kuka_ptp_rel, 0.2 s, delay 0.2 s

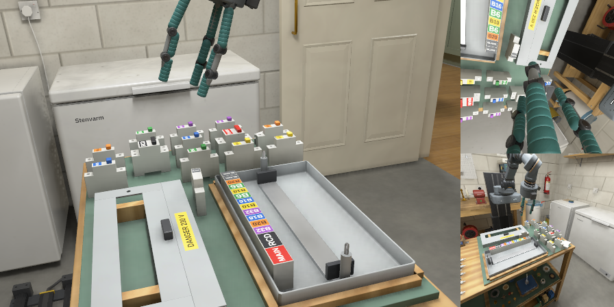R joints -12 11 41 72 -33 108 -4, 546 42 249, -38 2 -93, -46 -87 17, 66. Torso joints 872. Base. Camera 438 -686 428, 21 89 -40, 97 -25 -5

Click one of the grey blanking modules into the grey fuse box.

PTP_REL {A1 -0.28, A2 1.26, A3 4.45, A4 0.80, A5 2.94, A6 -5.88, A7 2.69}
